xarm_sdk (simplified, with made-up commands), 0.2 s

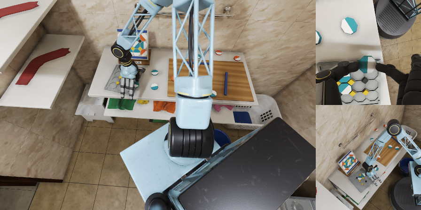R 572 -27 66, -14 -5 -99, -61 79 5, 41, tips 0 -35 158, 30 118 162, 0 29 161, -30 119 162. Camera -5 168 853, 40 -26 -88, -55 -84 0
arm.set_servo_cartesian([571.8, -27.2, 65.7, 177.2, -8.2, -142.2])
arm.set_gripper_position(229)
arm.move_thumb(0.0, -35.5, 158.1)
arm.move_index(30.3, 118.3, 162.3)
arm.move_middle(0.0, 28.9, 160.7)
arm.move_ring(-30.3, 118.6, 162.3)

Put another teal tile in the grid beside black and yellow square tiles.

arm.set_servo_cartesian([609.0, 16.8, 52.7, 177.2, -8.2, -138.9])
arm.set_gripper_position(145)
arm.move_thumb(0.0, -33.9, 157.3)
arm.move_index(30.3, 118.8, 162.0)
arm.move_middle(0.0, 25.5, 159.5)
arm.move_ring(-30.3, 119.3, 161.7)
